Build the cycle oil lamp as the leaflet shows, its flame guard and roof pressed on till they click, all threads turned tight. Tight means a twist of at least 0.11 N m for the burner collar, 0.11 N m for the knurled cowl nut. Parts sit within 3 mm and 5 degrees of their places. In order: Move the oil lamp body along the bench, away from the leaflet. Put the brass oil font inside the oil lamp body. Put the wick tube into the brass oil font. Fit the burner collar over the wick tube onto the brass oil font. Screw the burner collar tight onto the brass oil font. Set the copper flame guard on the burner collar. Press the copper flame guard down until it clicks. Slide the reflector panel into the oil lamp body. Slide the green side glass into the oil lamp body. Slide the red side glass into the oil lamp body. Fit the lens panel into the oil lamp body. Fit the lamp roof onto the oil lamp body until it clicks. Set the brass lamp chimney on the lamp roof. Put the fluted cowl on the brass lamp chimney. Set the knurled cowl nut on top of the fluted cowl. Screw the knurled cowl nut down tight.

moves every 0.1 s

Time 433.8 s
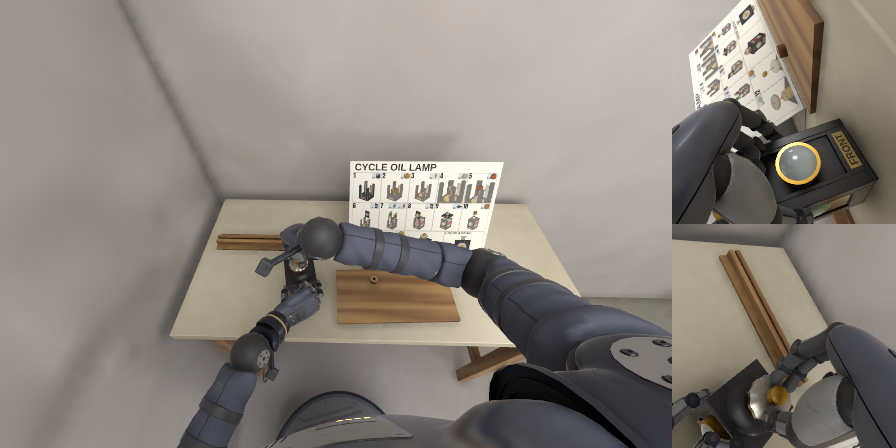C551 R476636333501600500436501577020t515529624i524565626m506564625r490541563l479539558e570605308 L477657325483545587402500481044t514493624i514412626m506455563r490457556l478459551e433630206

R500499500500479501500
R499499500500494501500i500494500m500495500r500500502
Ri500497499m500499500
Rt502510497i499494498m500497498r500501498l501500499
Rt503518494i498492497m499494497r500500497l501500497
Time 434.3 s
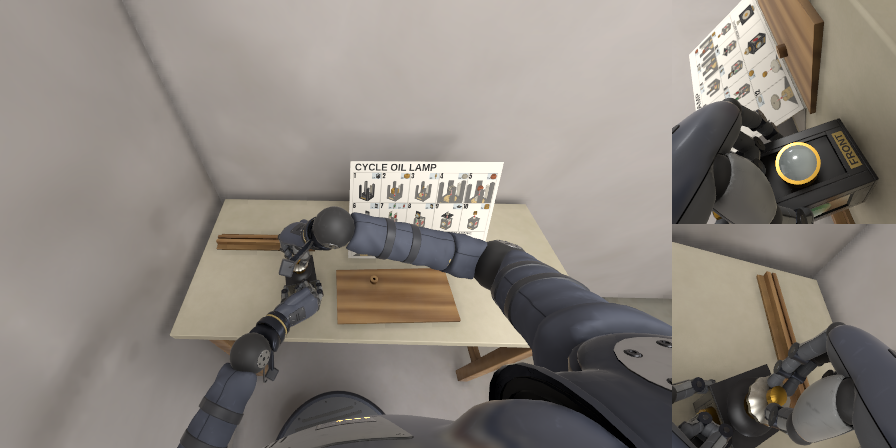C551 R476636333500600500423500563012t515533624i524560626m506560625r490541565l479539559e574602309 L477657325483545587402500481044t514493624i514412626m506455563r490457556l478459551e433630206

R500500500500510500500t503520492i498490496m499493496r500500497
R500500500500531500500t503520493i498489496m500492497r500500497l501500497e480513494
R499500500500547500500r500500497
R498500500500552500500i498489496r500500497l501501498
R499499500500543500500t506518494r500500497l500500498
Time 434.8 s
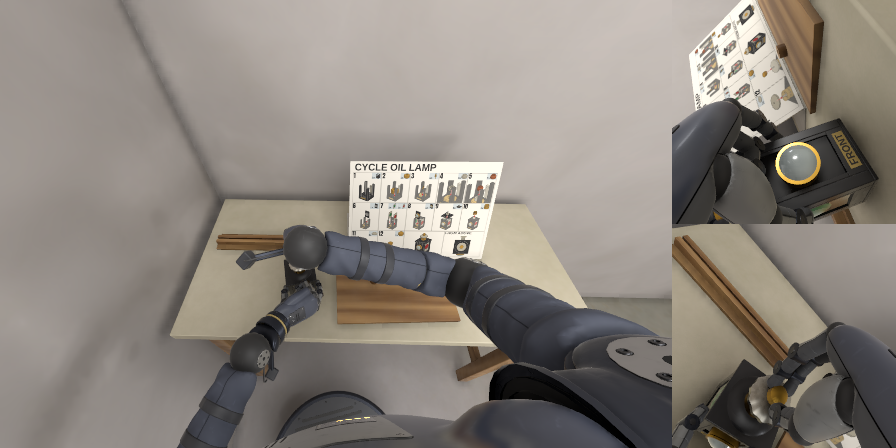C551 R476636333499600500480500598009t511535623i524558625m507559625r490540560l479540554e561610305 L477657325483545588402500481044t514493624i514412626m506455563r490457556l478459551e433630206

R499499500500522499500
Rt509519494m499491496r500501497l500500498
R501499500501501500500t508513496i498494498m499493497l500501498
Rt509514496
Rt508516495i498492498m500492497r500501499l500501499
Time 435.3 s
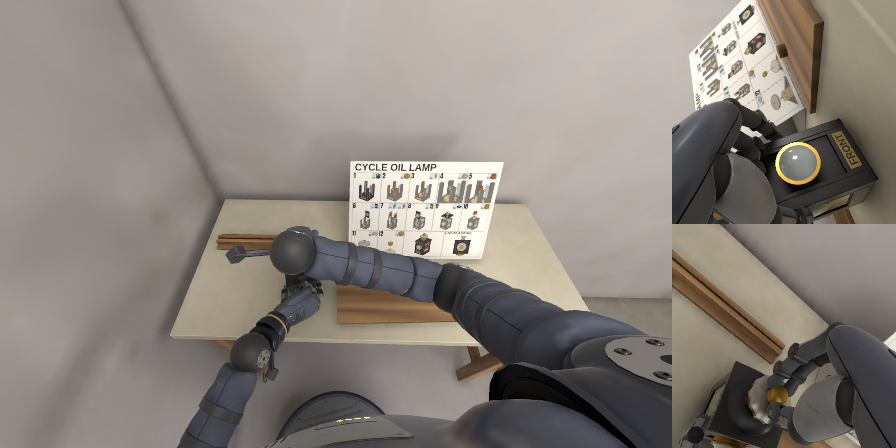C551 R476636333499600500492499600010t513534624i524558625m506560625r490541557l478540552e556612303 L477657325483545588402500481044t514493624i514412626m506455563r490457556l478459551e433630206

Rt504509497i499495498m500496498
Rt500501500i500499500m500499500r500500501l500500501
Rt499499500i500501500m500501500r500499501l500499501
Rt500498500i500503500m500503500
Rt500497500i500504500m500504500
hold
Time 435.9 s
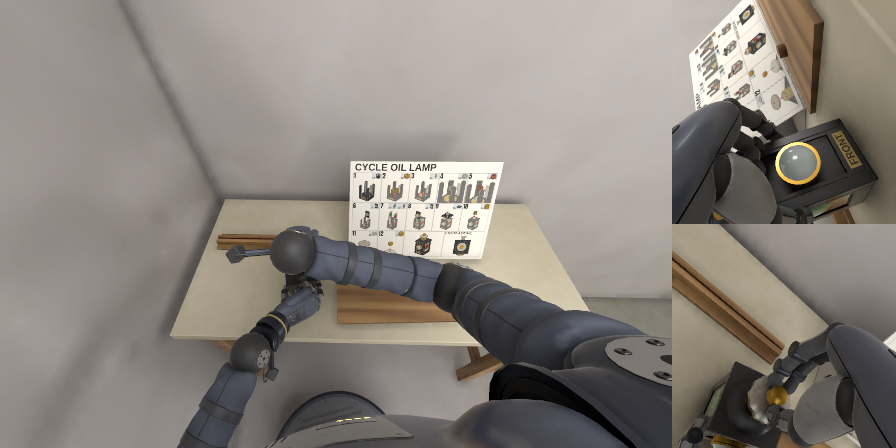C551 R476636333499600501492499600016t512531624i525561626m506563625r490541558l478540552e556612303 L477657325483545588402500481044t514493624i514412626m506455563r490457556l478459551e433630206

Rt501498500i500503500m500501500
Rt502499500i499502500r500500503l501499504
Rt502499500r500499504l501499503
Rt502499500
R500500501500490500500r500500502l500500502e510494505
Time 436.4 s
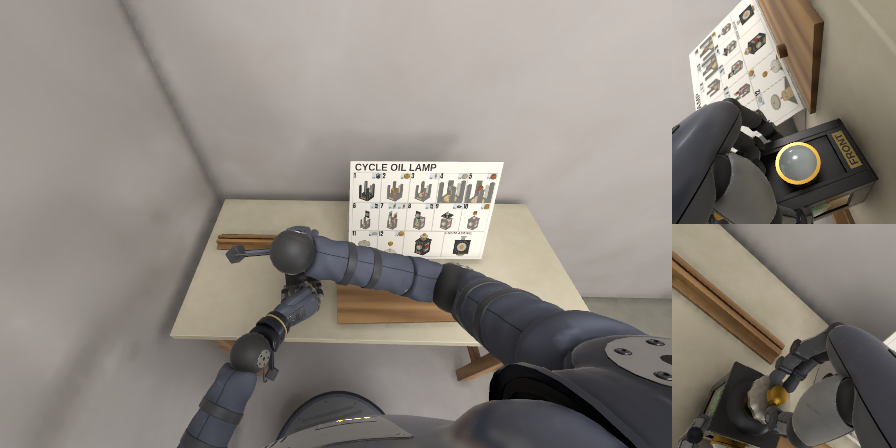C551 R476636333499600500492499600020t514529624i524564626m506564625r490540561l479539555e556612303 L477657325483545588402500481044t514493624i514412626m506455563r490457556l478459551e433630206

R500501501500469500500m500501500r500500502
R501501501500453499500r500500502
R502500500500448500500r500500502l501500502
R501499500500458501500t501504500i500494500m500495500r500500503l500500503
R500498501500479501500
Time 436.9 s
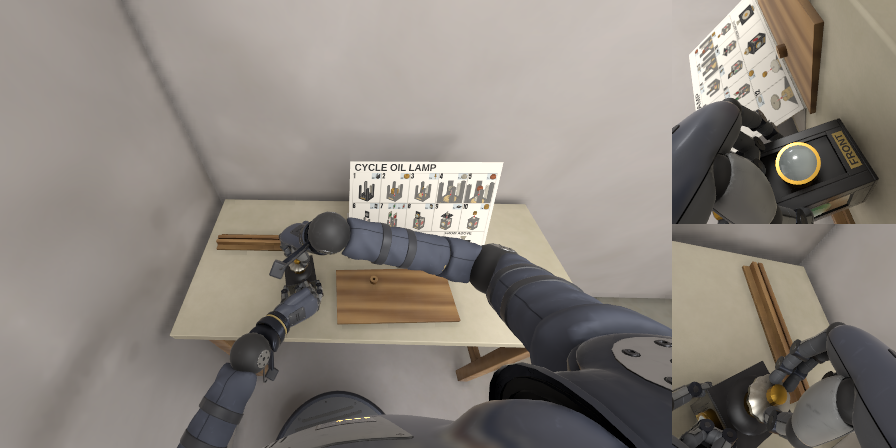C551 R476636333500600501426500568019t515530624i524563626m506564625r491540565l479539559e573603309 L477658325483545588402500481044t514493624i514412626m506455563r490457556l478459551e433630206

R500499501500494501500t500504500i500494499m500495500
R500500500t500504500i500499499m500496500
Rt501505499i499496499m500498499l501500499
Rt501511496i498493498m500495497r500500497l501501497
Rt501513496i498491498m500494497
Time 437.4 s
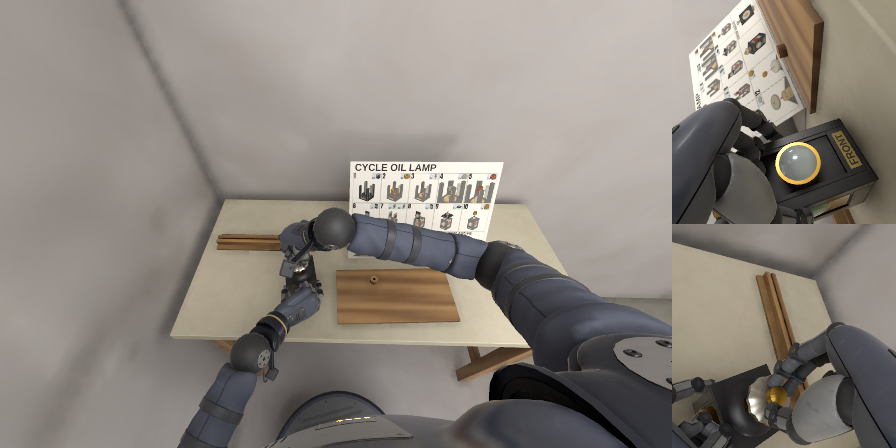C551 R476636333499600501423499563011t515533624i524559626m506560625r491540565l479539559e575602309 L477658325483545588402500481044t514493624i514412626m506455563r490457556l478459551e433630206

Rt501513496i499491497m500493497r500500497l501500497
R500500500499510500500i499491497r500500497l500500498e494502500
R500500500499531499500l500500498
R499500499500546499500t502513496r500500497l500500498
R499500500500552500500t504514495r500500497l500501498
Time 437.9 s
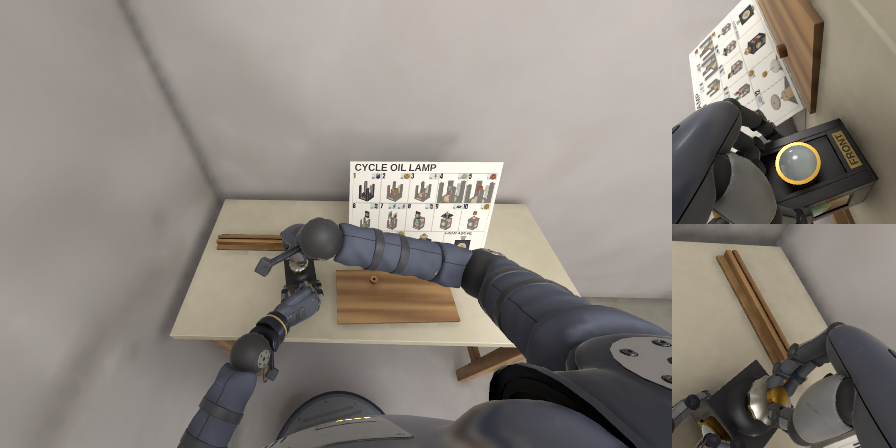C551 R476636333500600500454500589010t512534624i525557625m507559625r491540561l479539555e566608306 L477658325483545588402500481044t514493624i514411626m506455563r490457556l478459551e433630206

R500499500500543500500t507516495i498492497m499492496l500501498
R500499500501522499500t508518494i498492497m499490496r499501498l500501498
Rt508519494i497491497m499489495l500501498
R501499500500501500500r500501499
Rt509519493r500501499l500501499
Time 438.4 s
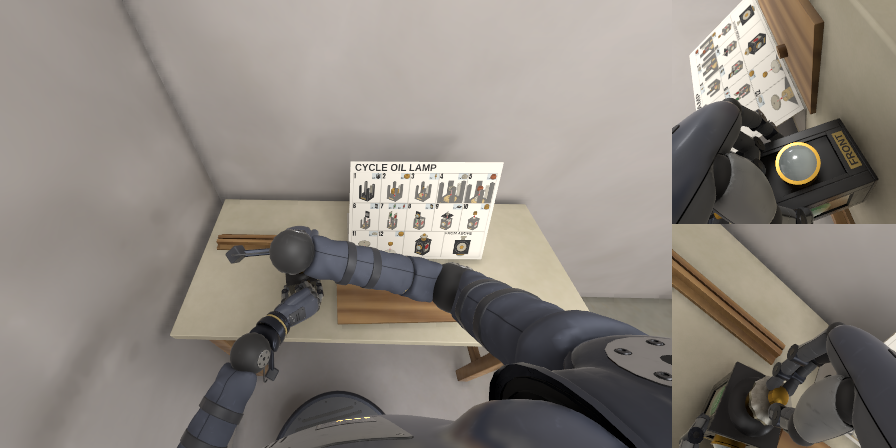C551 R476636333499600500492500600009t511534624i524556625m506560625r490541557l478541552e555612303 L477658325483545588402500481044t514493624i514411626m506455563r490457556l478459551e433630206

R500500500 Lt504478498
Rt505510497i499495498m500494497
Rt500501500i500499500m500499500
Rt500499500i500501500m500501500r500499501l500499500
Rt500498500i500503500m500503500
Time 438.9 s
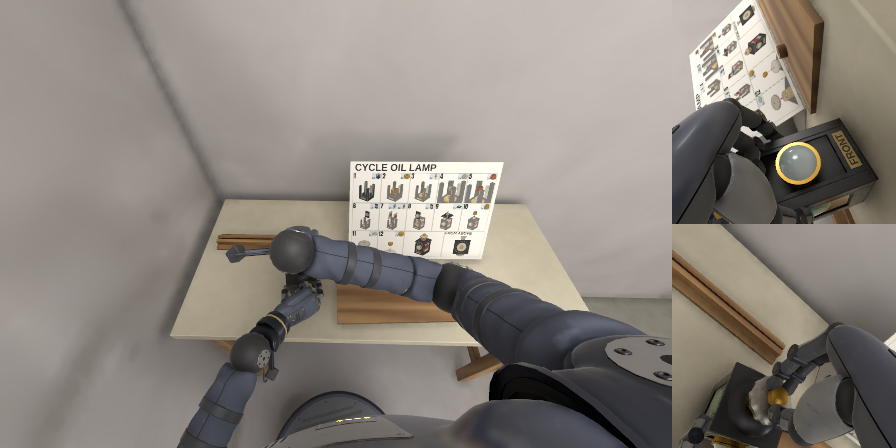C551 R476636333499600500492500600012t511532624i525558626m507561626r490541557l478542551e555612303 L477658325483545588402500481044t514493624i514411626m506455563r490457556l478459551e433630206

Rt501497500i499504500m500504500
Rt500497500
Rt500498500i500502500
Rt501499500i500504500r500500502l501500501
Rt502500500r500500504l501499503
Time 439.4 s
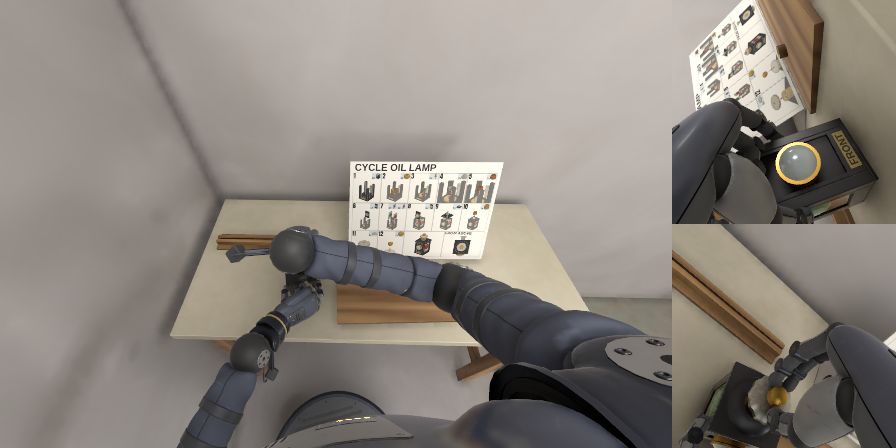C551 R476636333499600500492500600020t511529624i524563626m507565626r490540558l478541552e555612303 L477658325483545588402500481044t514493624i514411626m506455563r490457556l478459551e433630206

Rt503500501i500502500r500499504
R500500500500490500500r500501504l500499505e511495506
R500500500500469500500t502500500r500501504
R501500501500453500500l500499504
R502500501500448500500r500500502l500500502
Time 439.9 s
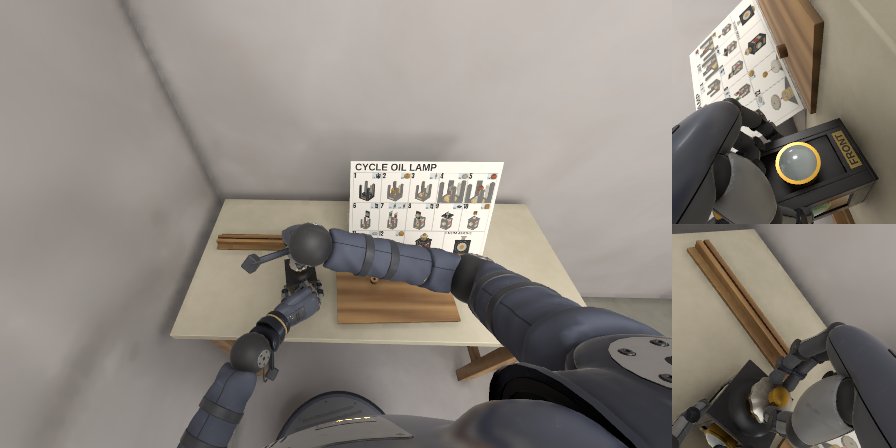C551 R476636333500600500453500588021t515529624i524565626m507565626r490541565l478539558e566607307 L477657325483545588402500481044t514493624i514412626m506455563r490457556l478459551e433630206

R501499500500457501500t500505500i500494500m500494500l501500502e533477511
R500499500500478501500t500504500
Rt500504500i500494499m500494499r500500501
Rt500503499i499497499m500498499
R500500500t501511497i499495498m499495497r500500498l500500498
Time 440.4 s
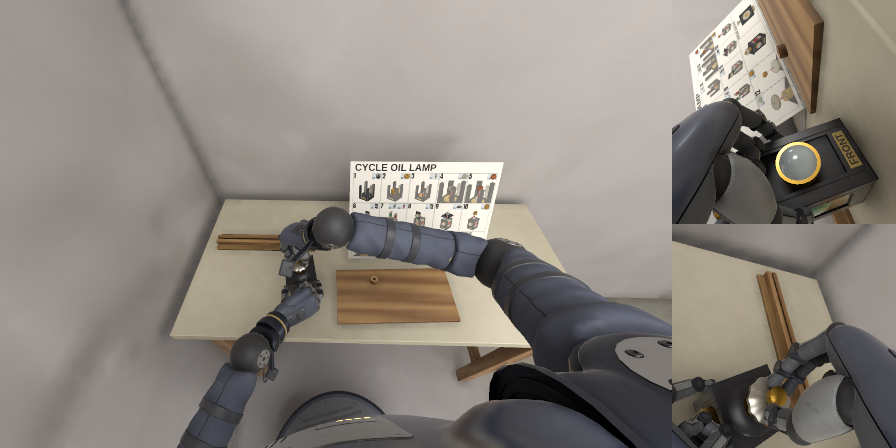C551 R476636333500600500423500563013t515532624i524560626m507560626r490540566l479539560e575601310 L477658325483545588402500481044t514493624i514411626m506455563r490457556l478459551e433630206

Rt502518494i498492497m499492496r500500497
R500500500500510500500t502519493i498491497m499492496l500500497
R499500500500531500500t503519493i498490496m500491496r500500497
R499500500500547500500l501501497
R499499500500552500500i498490497r500500497e455521488
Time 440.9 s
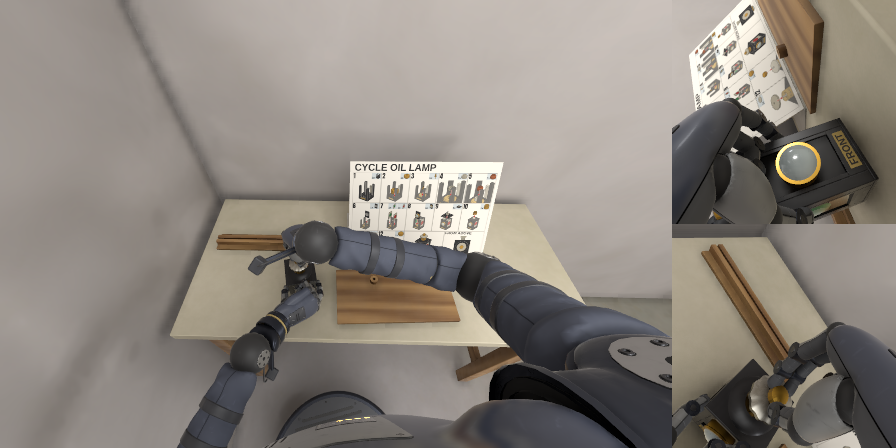C551 R476636333499600499463500593009t512535623i524558625m506560625r491540561l479540555e566608306 L477658325483545588402500481044t514493624i514411626m506455563r490457556l478459551e433630206

R499499500501543500500r500500497l500501498
R500499501501522500500
Rt511517494i498493497m499489495r499501497l500500498
R501499500500501499500
Rt513518494m499488495l500501498
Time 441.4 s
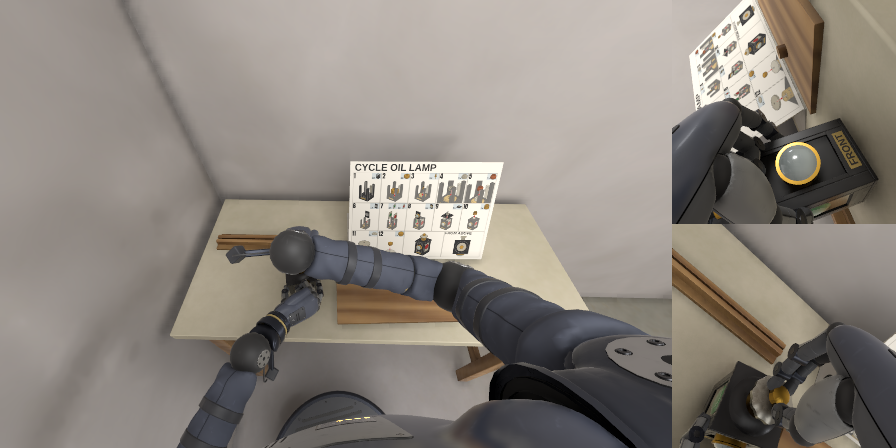C551 R476636333500600500491500600008t509535623i524557625m506560625r490541558l479540553e556612303 L477658325483545588402500481044t514493624i514411626m506455563r490457556l478459551e433630206

hold
Rr500501499l500501499
hold
R501498501
Rt512518494i498492497r500501499
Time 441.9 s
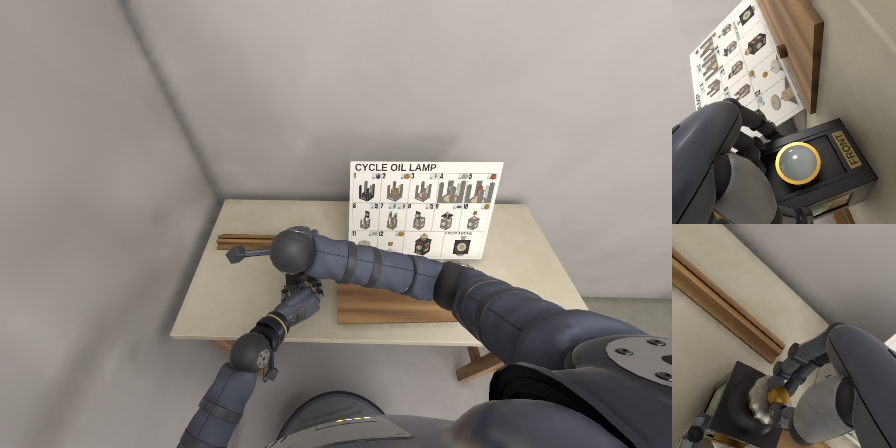C551 R476636333500600500491500600009t511535623i524557625m506560625r490542556l478542551e556612304 L477658325484545588402500481044t514492624i514411626m506455563r490457556l478459551e433630206

hold
hold
Rt507511497i499495499m500494498
Rt500501500i500499500m500499500
Rt499499500i500501500m500501500
Rt500498499i499503499m500503499
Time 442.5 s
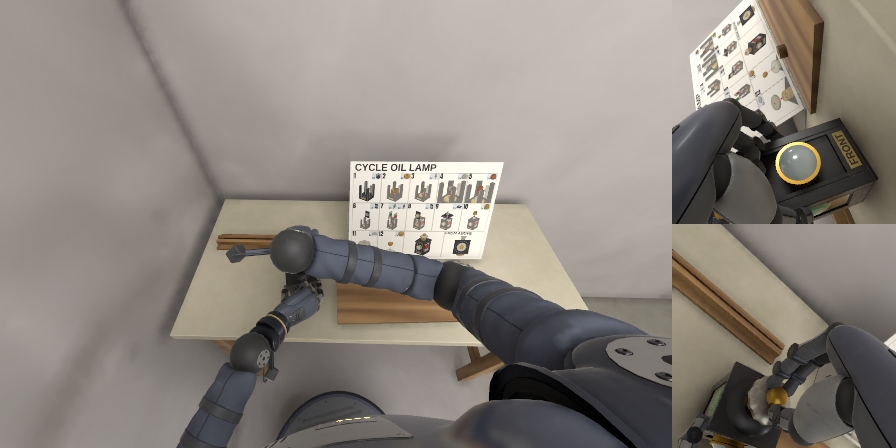C551 R476636333500600500491500600012t511533624i525558625m506560626r490543556l478542551e556611304 L477658325484545588402500481044t514492624i514411626m506455563r490457556l478459551e433630206

Rt501497499i499504499m500504499
Rt502495500i500507500m500506500r500499502l500499501
Rt503495501i500507501r500499504l501498503
Rl501497504
Rt502499501r500499506l500499505
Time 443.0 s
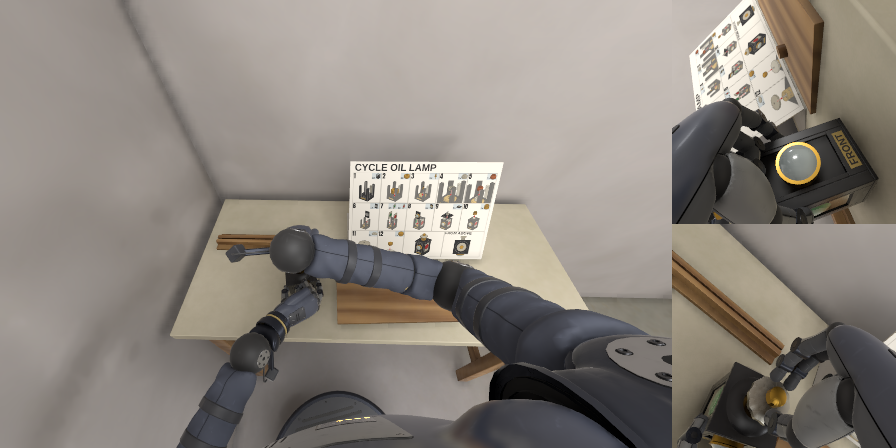C551 R476636333500600500492500600025t513527624i524567625m506567625r490541559l479539554e556611304 L477658325483545588402500481044t514493624i514411626m506455563r490457556l478459551e433630206

hold
Rt501500500r500499505l500500503
Rr500500502
Rr500500502l501500502
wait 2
R499501500
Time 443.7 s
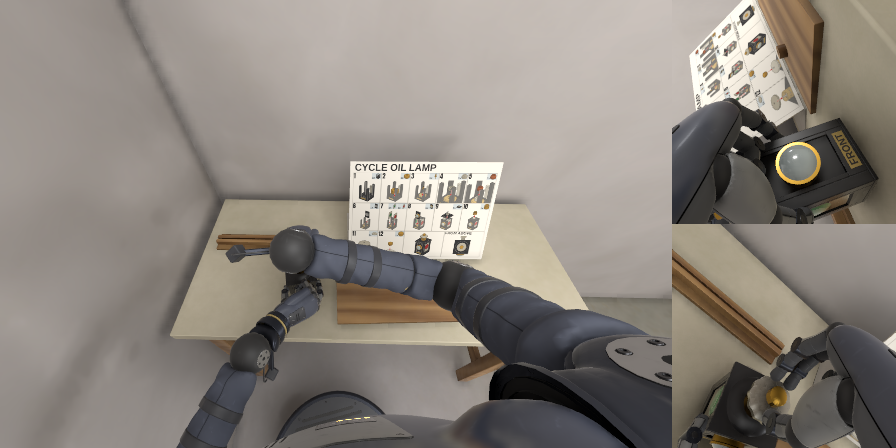C551 R476636333500600500491500600026t515526624i524568626m506567625r490540566l479539560e556611304 L477658325483545588402500481044t514492624i514411626m506455563r490457556l478459551e433630206

hold
hold
hold
R501500500500478500500t501503499i500498499m500498499
R501500500500456500500t501511497i499494498m500495498r500500498l500500498e543483512
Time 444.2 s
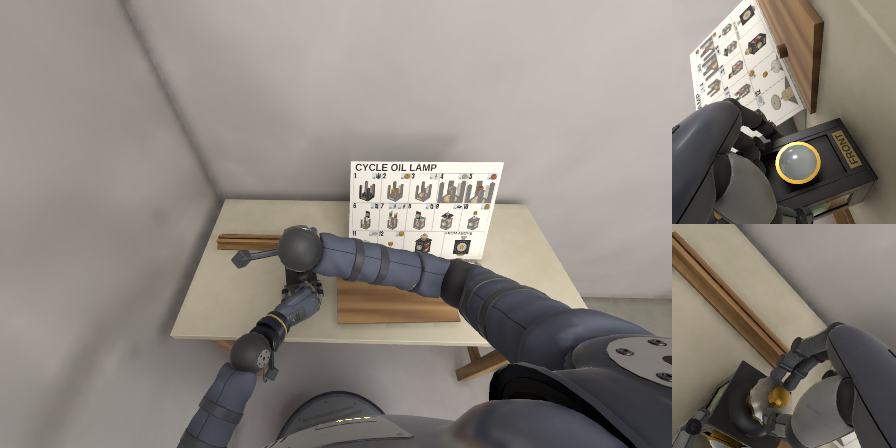C551 R476636333500600500469500595023t515528624i524566625m506566625r490540566l479539560e560611305 L478658325484545588402501481044t514492624i514411626m506455563r490457556l478459551e433630206

R502500500500448500500t500504499i500498499m500498499r500500499l500500499
R501499501500451501500t501509498i499496499m500496499r500500497l500500498
R500498501500469501500t501514496i499494499m500494498r500500497l500500497
R500499501500489501500t502519493i499491498m500492497r500500497l501500497
Rm500493497r500500497l501501498
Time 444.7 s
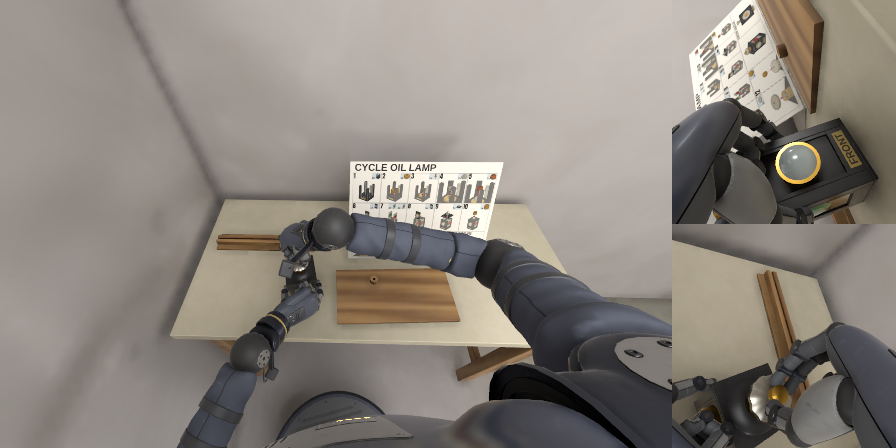C551 R476636333500600500423500563011t516535622i523561624m506561623r490540562l479539556e574602309 L477658325483545588402500481044t514492624i514411626m506455563r490457556l478459551e433630206

R499499501500504501500t501519493i499491497m500491497r500500497l501501498
R499500501500522500500l500500498
R498500501500542500500t501520493r500500497l500500498e470519492
R498500501500551500500i498491497m499490496l500500498
R499500501500550500500t503521492m499489496r500501498l500501498
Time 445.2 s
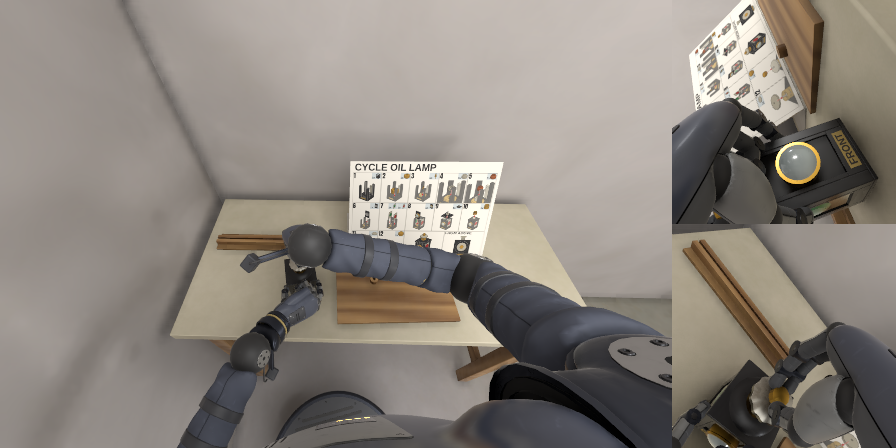C551 R476636333499600500473500596010t511535623i523558623m506561624r491540558l479540552e564609306 L477657325483545588402500481044t514492624i514411626m506455563r490457556l478459551e433630206

R500500501500532500500
Rt509521492i499493498r499501499l500501499
hold
R501499501501501499500t512521492m499487494r499501499
hold
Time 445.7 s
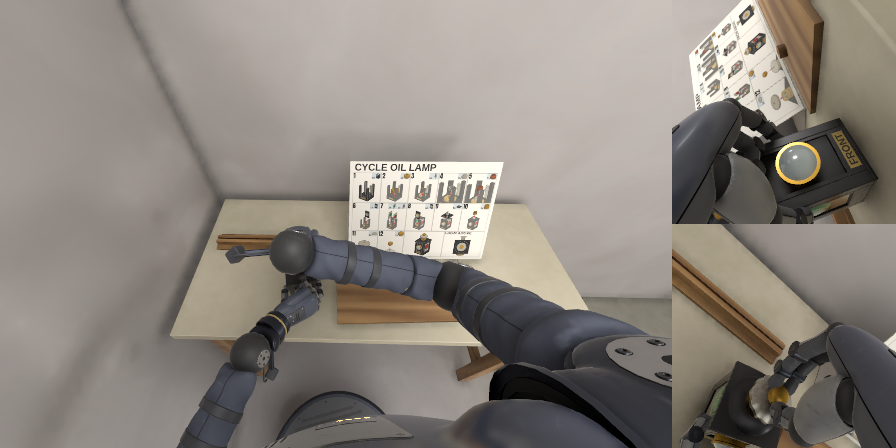C551 R476636333500600500491500600009t511535623i524558624m506561625r490542556l478541551e556612304 L477657325483545588402500481044t514492624i514411626m506455563r490457556l478459551e433630206

hold
Rt512522492m499489495r500501499
hold
R500500500
Rt512522491i498492497r500501500
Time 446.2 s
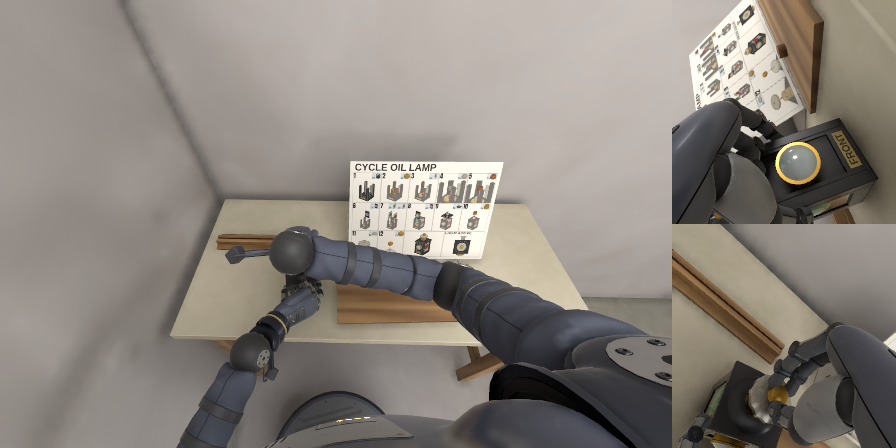C551 R476636333500600501491499600009t512536623i524559624m505560624r490543556l478541551e555612304 L477657325483545588402500481044t514492624i514411626m506455563r490457556l478459551e433630206

R500500501500502500500
R500500501499507500500
R499500501499513500500
R499500501500516500500t513522491i497491497
R499500501500516500500
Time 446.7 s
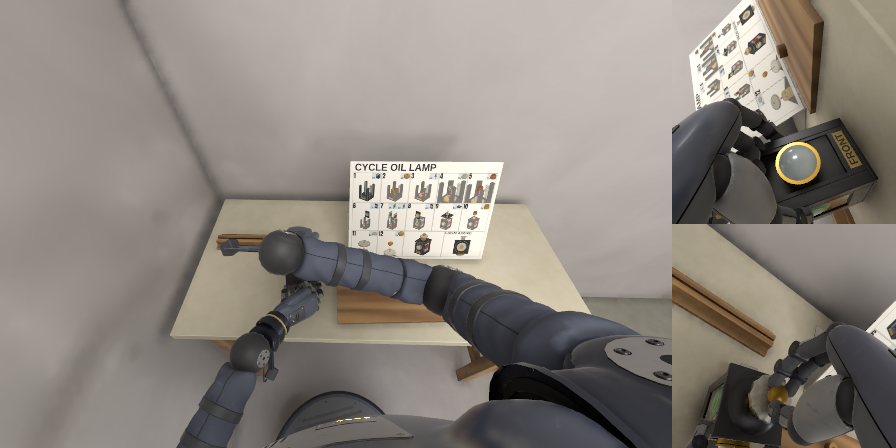C551 R476636333500600500510500599009t516536623i524559624m505560624r490543556l478541551e551613302 L477657325483545588402500481044t514492624i514411626m506455563r490457556l478459551e433630206

R500500501500510500500e491500499
Rt505520491
Rt492513495i499493498m501490496
hold
R500501499500500500500i499491497m500492497
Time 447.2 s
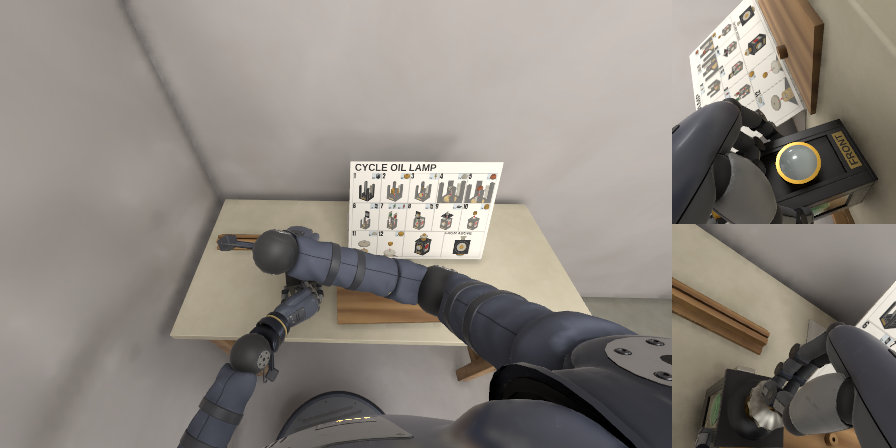C551 R476636333500600500516500599000t527548620i522556624m506556624r490543556l478541551e549613302 L477658325483545588402500481044t514492624i514411626m506455563r490457556l478459551e433630206

R500501499t491511495m500491496
Rt494510496i499491497 Lt503484499i501517500
Rt493503499i500496498m500496498r500499502l500500501 L499499501t501495500i500506500
Rt491492503i501502500m500501500r500498506l501498505 L500498501t500501500i500499500
R500496499t489478504i501512501m500512501r500498505 L501496497500499500500t500502500i500498500
R501490499t489483504i501506501m500507501r500499507l501499506 L502494492t500503500i500497500
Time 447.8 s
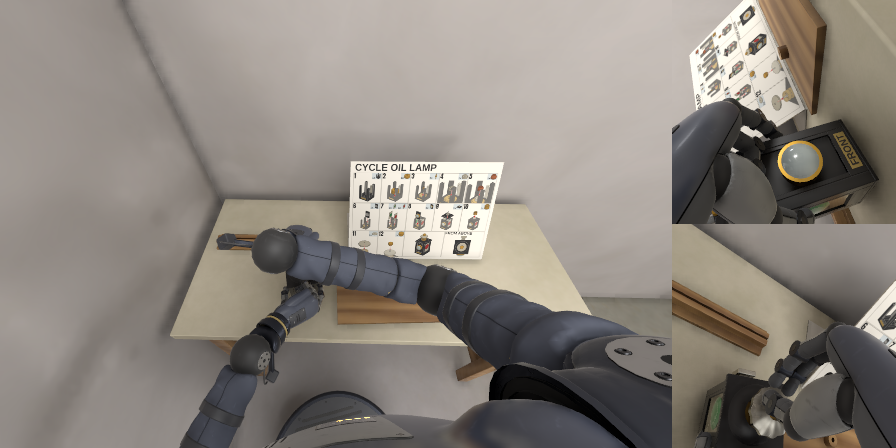C551 R475634333500600500516500599012t521536623i524563625m506563625r490541562l479539556e548613302 L478657323483546587402500481047t514494624i514408625m506455563r490457556l478459551e434630205

R501487498t489476503i500511501m500512501r500499505 L503494488t500504500i500497500
R498484498500499501500t491473500i500516501m500516501r500499503l500500503e504472529 L504495487t500511500i500490499m500501505r500500503l500501502
R499484499500500500500t494472498i500519500m500518500r500500501e510452545 L504494487i501492500m500500506r500501504l501502505
R503482502t501489500e506456536 L503493486500499500500t501505500i501497500m500500506r500502507l500501504
R501475501499500500500t503500501e502456530 L505490480t501508499i501496499m500500506
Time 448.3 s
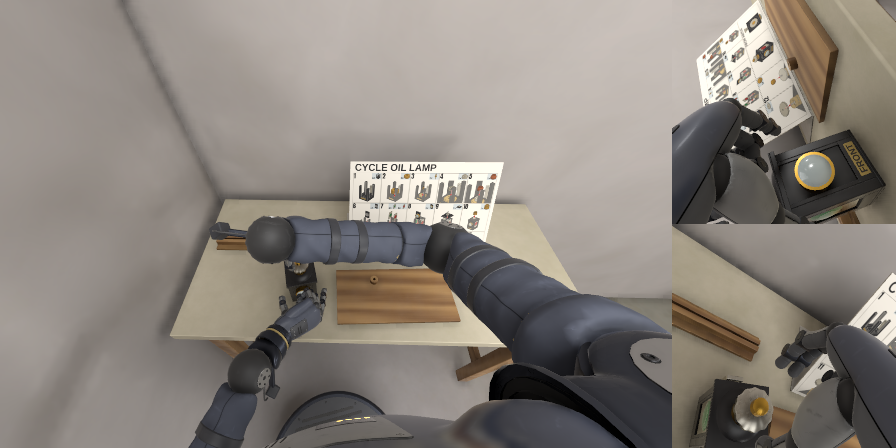C551 R476625333500600500516500599064t513505624i524584625m506583625r490540566l479539559e550597315 L479653315482546587402500480063t515506624i515400625m506456570r490459562l478460556e436628197

R500470499t503505501e500454527 L506484474r500499503l500500502
R501475499e500464518 L506480472500501500500m500500503r500500502
R500485499e499478510 L505481475r500500502
L504487483i500499500l500500502
R500499501 L502493490r500501501
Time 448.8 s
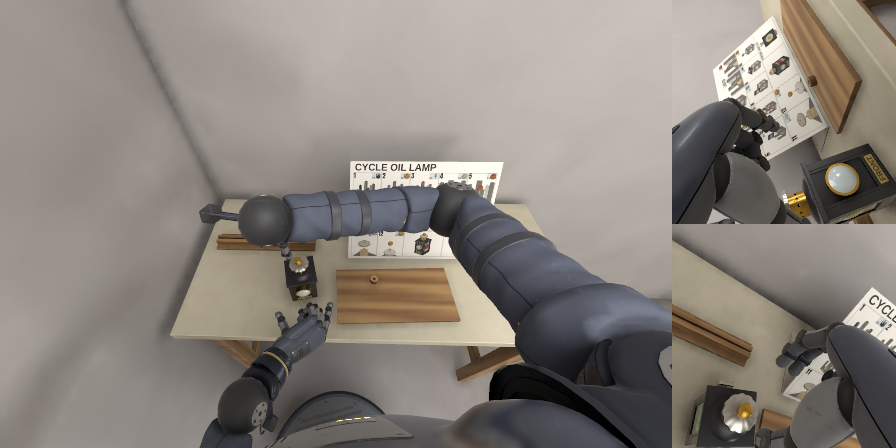C551 R476616333499600500516500599060t515509625i524585625m506584625r490540566l479539559e550581325 L482644303483546587402500480072t515512623i515394624m506456574r490459565l478460558e440623185

L501496496l501500501
Ll501500501
hold
Ll500501501
hold
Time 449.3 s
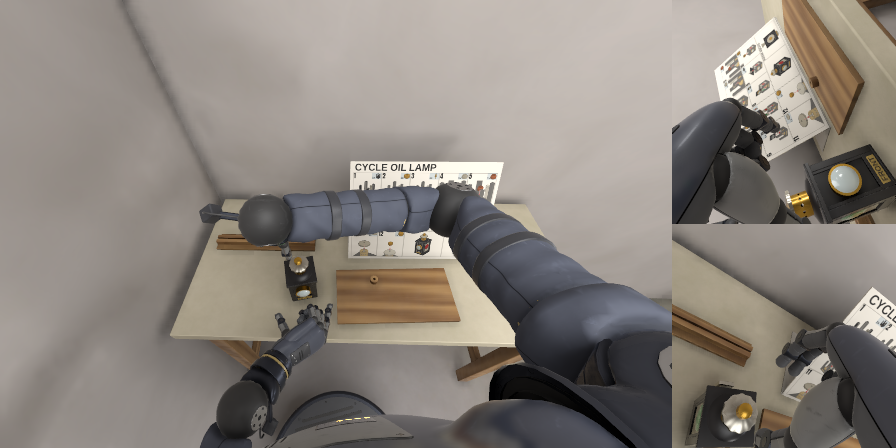C551 R476616333499600500516500599060t515509625i524585625m506584625r490540566l479539559e550582325 L482644303483546587402500480071t515512623i515395624m506456574r490460566l479461560e440623183

hold
hold
hold
hold
hold
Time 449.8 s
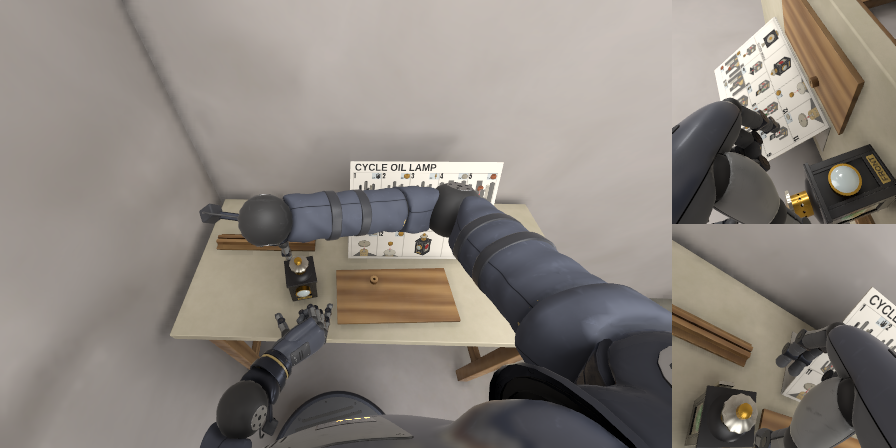C551 R476616333499600500516500599060t515509625i524585625m506584625r490540566l479539559e550582325 L482644303483546587402500480071t515512623i515395624m506456574r490460566l478461560e440623183

done
